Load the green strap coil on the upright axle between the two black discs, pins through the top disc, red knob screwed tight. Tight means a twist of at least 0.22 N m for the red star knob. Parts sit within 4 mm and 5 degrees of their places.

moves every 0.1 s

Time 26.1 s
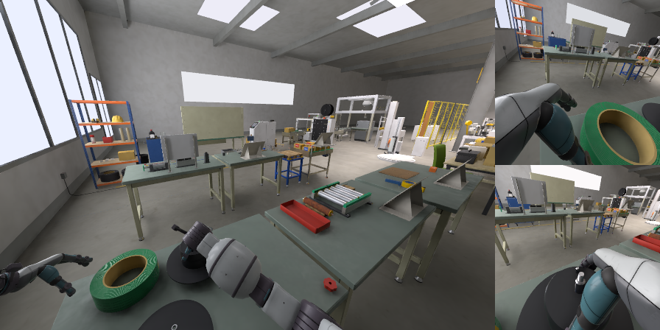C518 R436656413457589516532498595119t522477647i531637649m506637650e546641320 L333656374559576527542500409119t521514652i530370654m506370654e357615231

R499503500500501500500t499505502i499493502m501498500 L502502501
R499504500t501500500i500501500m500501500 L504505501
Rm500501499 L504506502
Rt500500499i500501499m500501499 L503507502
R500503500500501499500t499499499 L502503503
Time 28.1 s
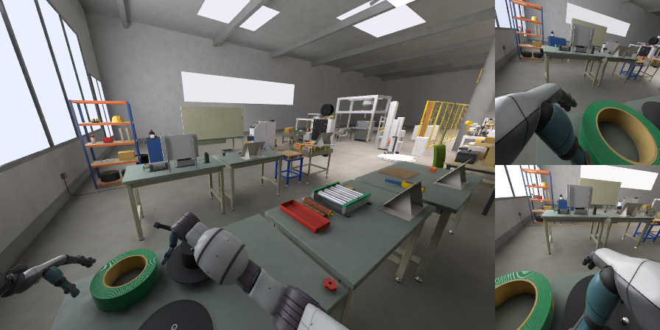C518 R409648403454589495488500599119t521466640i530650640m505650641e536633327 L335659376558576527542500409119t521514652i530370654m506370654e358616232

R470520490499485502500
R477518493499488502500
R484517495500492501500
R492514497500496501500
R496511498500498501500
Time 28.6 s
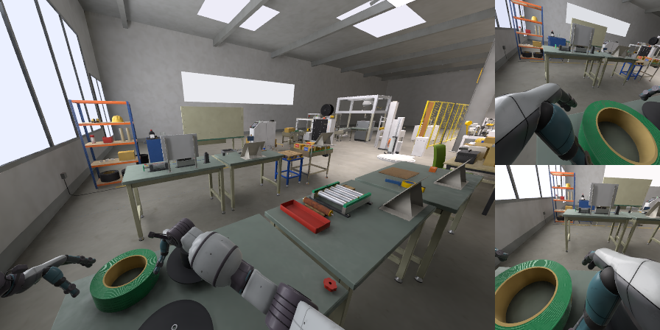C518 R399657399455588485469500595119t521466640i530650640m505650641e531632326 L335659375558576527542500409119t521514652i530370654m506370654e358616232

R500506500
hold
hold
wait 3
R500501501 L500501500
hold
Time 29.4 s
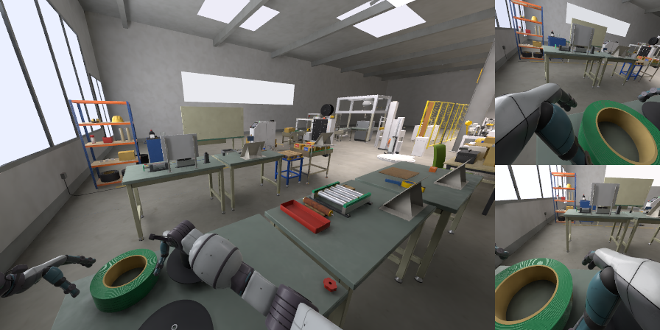C518 R399659399454588485469500595119t521466640i530650640m505650641e531633326 L335659375558576527542500409119t521514652i530370654m506370654e358616232

hold
hold
hold
Rt500502501i499498503m500491502
Rt502508506i496491508m500455502
Rt502514509i494491508m501419480
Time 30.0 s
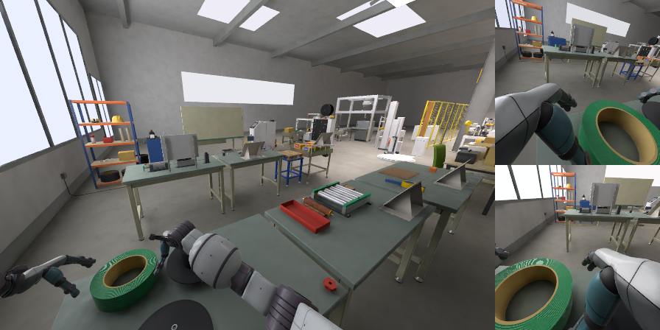C518 R399659400454588485469500595119t521468642i528648643m505635644e531633326 L335659375559576527542500409119t521514652i530370654m506370654e358616232

Rt500517510i494481511m503421458
Rt501513507i496486507m504451453
hold
Rt499503501
Rm500499496
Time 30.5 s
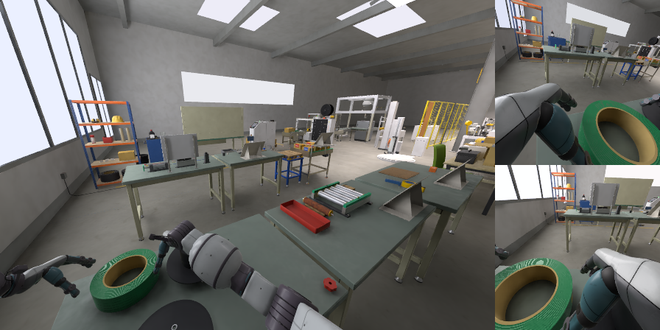C518 R399659400454588485469500595085t523486652i522629653m509555595e531633326 L335659375558576527542500409119t521514652i530370654m506370654e358616232

hold
R499503500 L500503501
R497508500500499500500m500500499 L502509501
R494515499500497500500 L504517501
R492521500500496500500 L505524502
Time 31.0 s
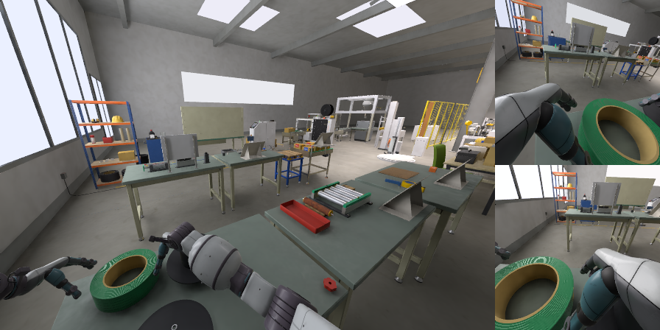C518 R397662399454588484467500594085t521486652i522628653m509554593e530633326 L336662376559576527542500409119t521514652i530370654m506370654e359617233

R491523500 L506526503
R491523499500498500500 L507525503
R493519497 L506521502499500501500
R495514498 L505515501
R497509499 L504509501
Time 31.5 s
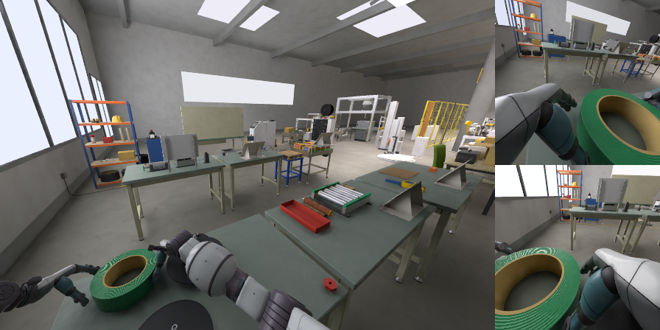C518 R394672399455588483464500593084t521486652i522628653m509554593e527634323 L338673377558577527542500409119t521514652i530370654m506370654e363621235

hold
hold
hold
hold
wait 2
R497500498 L503500501
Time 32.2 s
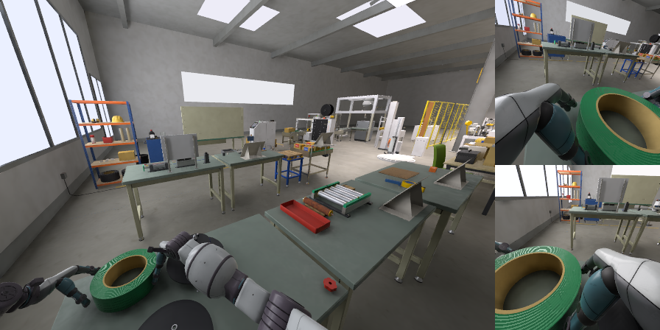C518 R393673399455588483464500593084t521486652i522628653m509554593e526634323 L339675377558577526542500409119t521514652i530370654m506370654e364622235

R493500497 L507500503
R489500495e493497500 L511500504501500500500
R487500495500500501500 L512500505
R487501495t503500500 L512500505
R487500494t506501501i501502500 L512500505
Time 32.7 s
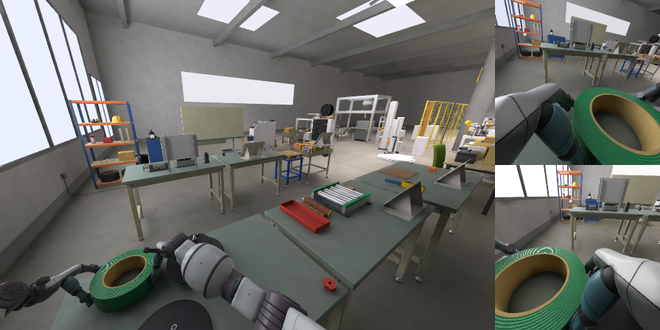C518 R389673398455587483464500593087t515484651i519628653m509554593e523633323 L343674379558577527542501409119t517515651i527369653m506370654e364623235

R489496495t509502502i503502500 L510496504500500499500t505498501
R492490496t511503502i504501500 L509491504t507497502
R498480498t514505503i505498501 L512480505t510496502i504504502e494494497
R504468500t515506503i505497502 L517469507t511496502i505506502e493491497
R512459502t517506503i505497502 L525459508t513495503i506507503e493490497
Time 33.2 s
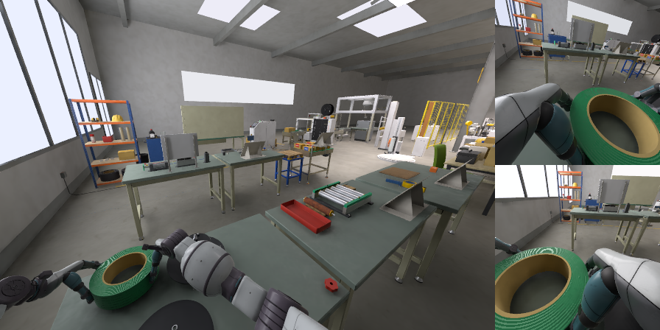C518 R390669397455588483464500593090t514483650i520632651m509554593e526632323 L346670378558577527543499410119t514517650i525366651m506370654e363621232

R518458503t518507503i505496502 L531459509t514494503i506508503e495491499
R522459505t519508504i505494503 L536460511i507507503
R523460507t519510504 L537461513t516491504i507507503
R524460507t519513505i504495503 L538461514t517489504i508507503
R524460506t520514505i504495502e518488514 L539461514t518489505i508507503
